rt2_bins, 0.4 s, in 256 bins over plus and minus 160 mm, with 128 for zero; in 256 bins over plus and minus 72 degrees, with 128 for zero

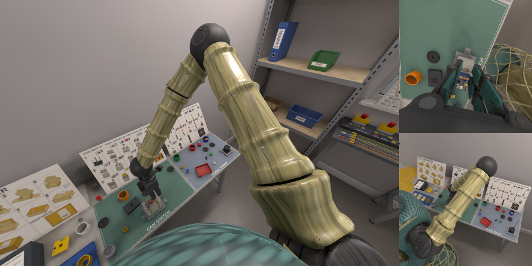R 501 75 154, -1 0 -100, -93 -36 1, 23. Base. Camera 130 -30 838, 70 -27 -66, -36 -93 0

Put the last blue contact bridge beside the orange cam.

0 128 128 122 128 128 128 223 128 128 128
